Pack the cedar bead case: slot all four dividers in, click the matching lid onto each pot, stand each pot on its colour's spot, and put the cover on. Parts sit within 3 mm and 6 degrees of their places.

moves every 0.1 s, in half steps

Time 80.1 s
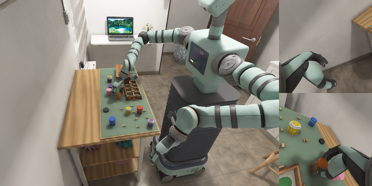C538 R475662454500600498426499432028t513518604i520559605m505559605e516591536 L529640328499600500580500561050t512492604i520430605m505430605e614565322

R502512503
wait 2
R502508503t501524493i498488497m500489497
R502506503t500509498i499496499m500496499
R502504503t500499500i500501500m500501500
R502500503t500499500i500501500m500501500
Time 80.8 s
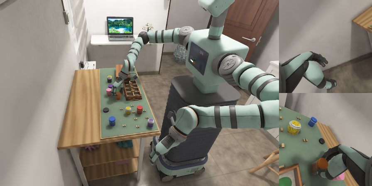C538 R475662454501600498426499432031t513516604i520560605m504560605e516591536 L529640328500600500580500561050t512492604i520430605m505430605e613565322

R502496503t500499500i500502500m500502500
R502494503t500499500i500502500m500502500
R502492503t500495500i500506500m500506500
R502488503t500491500i500509500m500509500
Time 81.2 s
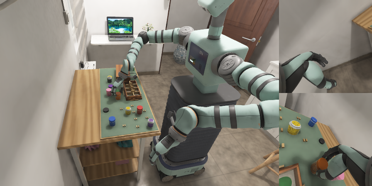C538 R475662454501600498426499432036t513514604i521563605m504563605e516591536 L529640328500600500580500561050t512492604i520430605m505430605e614565322

R501478502t500493500m501507500
R501470504500502500500t500497500
R500472517500516500500
R495480532500532500500
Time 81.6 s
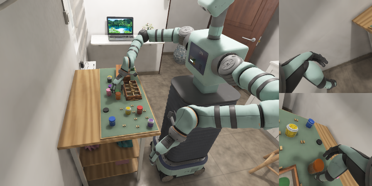C538 R475657456501600499423499436050t512508604i521570605m505570605e516588538 L529640328500600500580500561050t512492604i520430605m505430605e614565322

R492490542500538500500
R490494543502538499500
R490496543502536499500
R492498542501536502500
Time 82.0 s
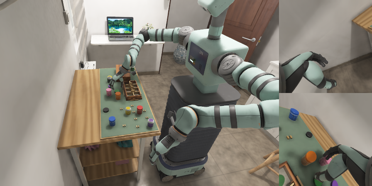C538 R472656465501600499408500461050t513508604i520570605m505570605e518588542 L529640328500600500580500561050t512492604i520430605m505430605e614565322

R492502542501538502500e503500508
R494506541502538499500e500502500
R496518529502538499500e498510494
R496530519501538502500
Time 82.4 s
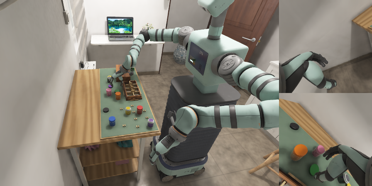C538 R471658473501600499401501489050t513508604i520570605m505570605e518589543 L529640328500600500580500561050t512492604i520430605m505430605e614565322

R500536510501538502500
R502536503502534499500
R501522502502520499500
R501506502501506502500
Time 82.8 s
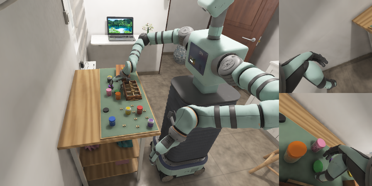C538 R470665474501600500401501513050t513508604i520570605m505570605e517595538 L529640328500600500580500560050t512492604i520430605m505430605e614565322

R504498502
hold
R501500502t500504500i500497500m500497500
R501512502t500506500i500494500m500495500
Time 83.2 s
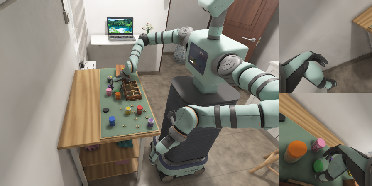C538 R470666474500600500401500513048t513509604i520570605m505570605e517595538 L529640328500600500580500561050t512492604i520430605m505430605e614565322

R503524501t500506500
R503522501t500505500i500495500m500495500
R501514502t500504500i500495500m500495500
R502506503t500504500i500495500m500495500
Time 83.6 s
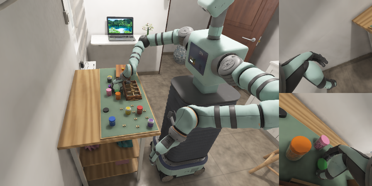C538 R471671474500600500401500513035t513515604i520563605m505563605e518598537 L529640328500600500580500561050t512492604i520430605m505430605e614565322

Rt500504500i500495500m500495500
Rt500500499i499500500m500501500
Rt501512498i499495499m500496499
Rt502524493i498489497m500490496
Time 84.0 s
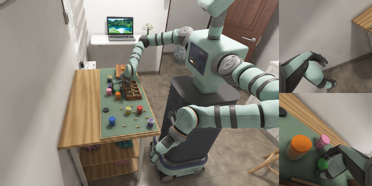C538 R471671474500600500401500513033t513516604i520561605m505562605e518598537 L529640328500600500580500561050t512492604i520430605m505430605e614565322

R501498502t503532489i498485496m499485495
R501494502500502500500t503530490i498484496
R504470507500508500500t503530489i498483495m500484494
R506442515500512500500
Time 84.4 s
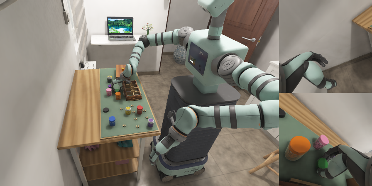C538 R471668475500600500401500516029t513518604i520560605m505560605e518597537 L529640328500600500580500560050t512492604i520430605m505430605e614565322

R514430541500520500500m500485495e501454533
R520428569500526500500
R526442589500528500500
R530460601499528498500
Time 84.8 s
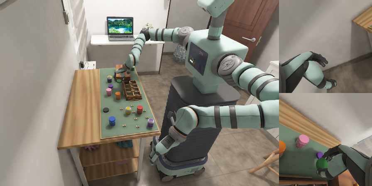C538 R475654488499600500405499533029t513518604i520560605m505560605e521587548 L529640328500600501580500560050t512492604i520430605m505430605e614565322

R532474604501528497500
R531482607502528499500
R531490607502528499500
R533496608502528499500
